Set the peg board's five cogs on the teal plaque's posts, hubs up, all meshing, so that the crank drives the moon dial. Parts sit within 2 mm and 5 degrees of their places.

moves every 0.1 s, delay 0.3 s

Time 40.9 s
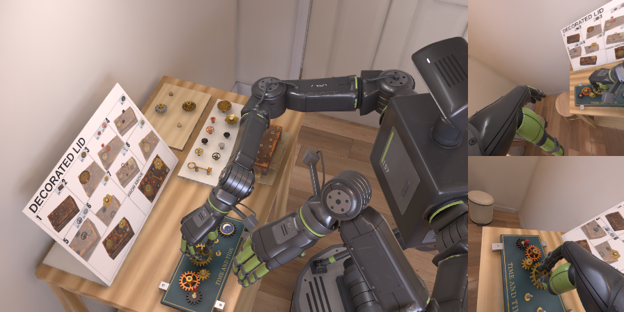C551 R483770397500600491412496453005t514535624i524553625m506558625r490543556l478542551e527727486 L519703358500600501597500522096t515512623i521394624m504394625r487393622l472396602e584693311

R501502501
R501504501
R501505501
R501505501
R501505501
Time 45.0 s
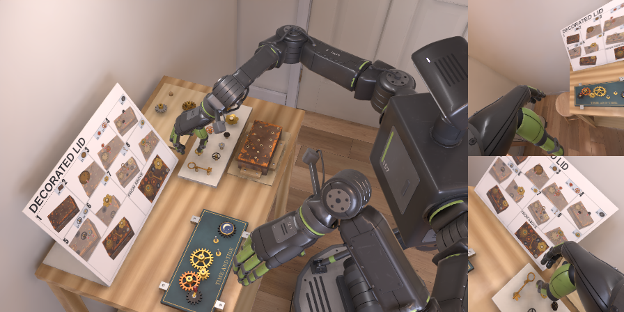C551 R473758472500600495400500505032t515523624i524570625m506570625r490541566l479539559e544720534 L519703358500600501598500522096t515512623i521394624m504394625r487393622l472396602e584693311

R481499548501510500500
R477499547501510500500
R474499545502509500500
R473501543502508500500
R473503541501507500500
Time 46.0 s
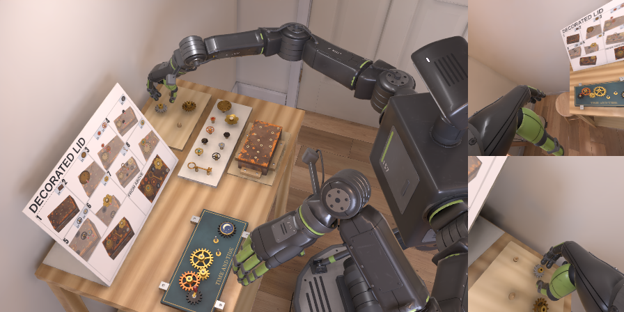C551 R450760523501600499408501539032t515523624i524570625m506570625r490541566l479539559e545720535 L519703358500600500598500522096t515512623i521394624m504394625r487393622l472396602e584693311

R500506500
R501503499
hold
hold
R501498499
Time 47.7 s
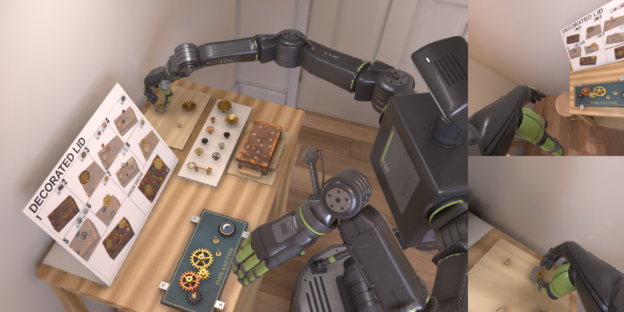C551 R446770527500600500409500541024t515527624i524565626m506565625r490541566l479539559e544724533 L519703358500600500598500522096t515512623i521394624m504394625r487393622l472396602e584693311

Rt500504500i500494500m500495500
Rt500499500i500494499m500495500
Ri500495500m500501500
R501500499t500506499i499496499m500498499
Rt501509498i499496498m500498498r500500498l500500498
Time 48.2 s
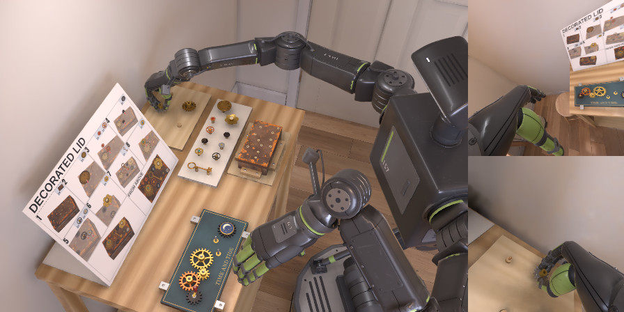C551 R446774527500600500409500541014t515529624i524557626m506558626r490541566l479539559e544725532 L519703358500600500598500522096t515512623i521394624m504394625r487393622l472396602e584693311

Rr500500497
Rt501509498i499496498m500497499l501500497
R501499500t501510497r500500497
Rt502512497i498495498m499495498r500500497l501501498
Rt502513497i498494498l500501498
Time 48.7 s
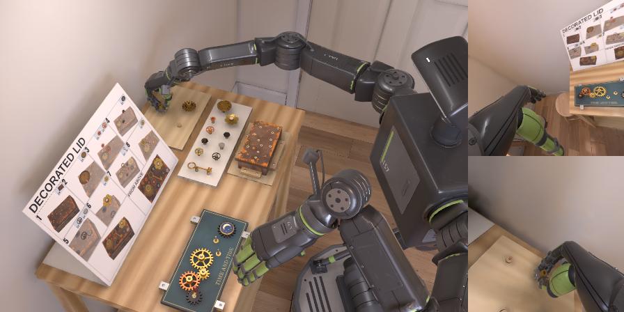C551 R446774527500600500409500541012t514529624i524554625m507557624r490541564l478539557e544725532 L519703358500600500598500522096t515512623i521394624m504394625r487393622l472396602e584693311

R501497499t502515496m499494498r500500497l500500498
R501490500t502516496i499493498m500494498l500500498
R502480499r500501497l500501498
R505473495500499500500
R508471489500498500500
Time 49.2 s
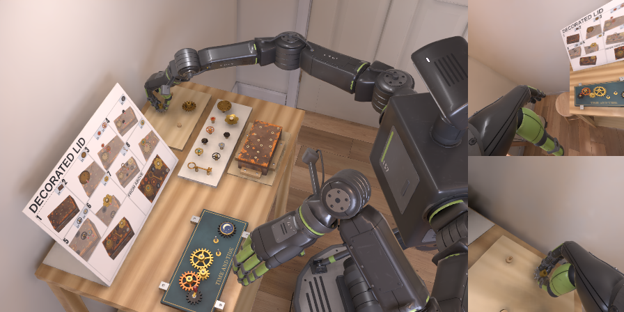C551 R446773527500600500409500541011t514530624i524554625m506557625r490541560l479540554e544725532 L519703358500600500598500522096t515512623i521394624m504394625r487393622l472396602e584693311

R514474481500497500500t503516495r499501498l500501499
R519479473500496500500
R525485464500494500500
R529491458499492500500
R531496454499491500500
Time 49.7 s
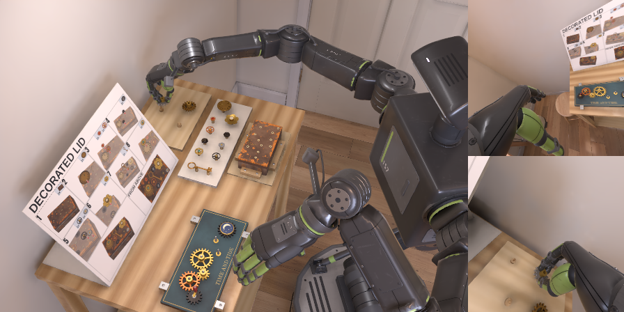C551 R450761521500600500407500538010t513530625i524553625m506557625r490542557l478541552e545721535 L519703358500600500598500522096t515512623i521394624m504394625r487393622l472396602e584693311

R530498452499491500500
R528499450499490500500
R525499450499489500500
R523500449499489500500
R522500448499489500500
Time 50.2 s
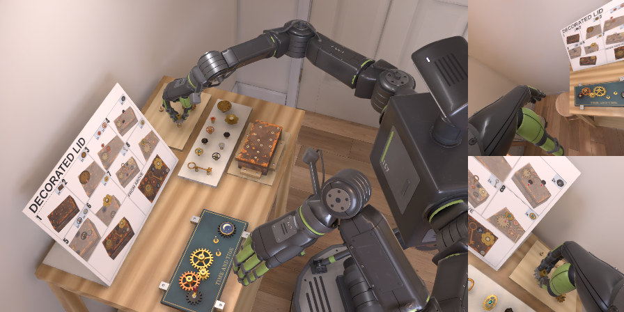C551 R464758498499600500403499523010t513530625i524553625m506557625r490542556l478542551e549720539 L519703358500600500598500522096t515512623i521394624m504394625r487393622l472396602e584693311

R520499447499488500500e486497485
R518498447499488500500
R517498446499488500500
R516499447499489501500t504516495i498493497r500501500
R515499448499489501500
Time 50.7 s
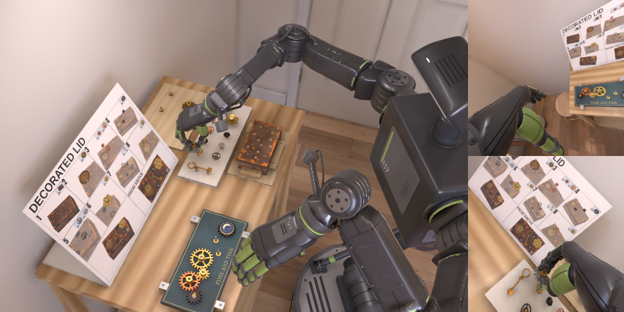C551 R475758471498600498400498503010t513530625i524553625m506557625r490542556l478542551e545720535 L519703358500600500598500522096t515512623i521394624m504394625r487393622l472396602e584693311

R514499447500489500500
R514499447500490500500
R514499447499490501500
R514499447499491501500
R514500448499491501500
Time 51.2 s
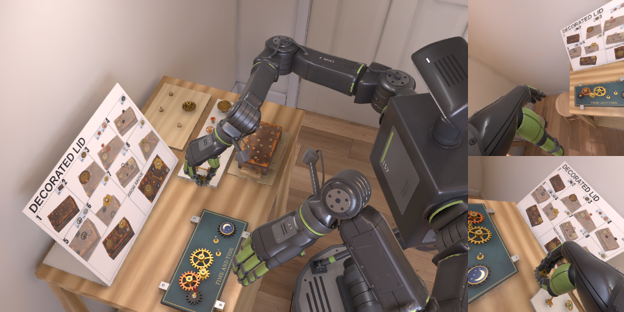C551 R483758442498600498402498482010t513530625i524553625m506557625r490543556l478542551e536720521 L519703358500600500598500522096t515512623i521394624m504394625r487393622l472396602e584693311

R514502448499492501500
R513506452499493500500
R512511459499495500500
R509515469499497501500
R506516482
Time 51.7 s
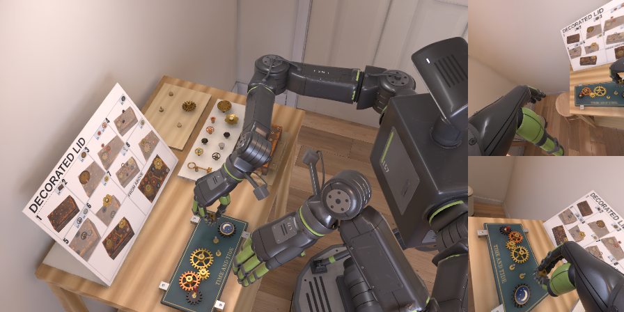C551 R490759413497600496406496466010t514530625i524553625m506557625r490543556l478542551e528720501 L519703358500600501597500522096t515512623i521394624m504394625r487393622l472396602e584693311

R504514492
R501510499
R501506500
R501502501
hold
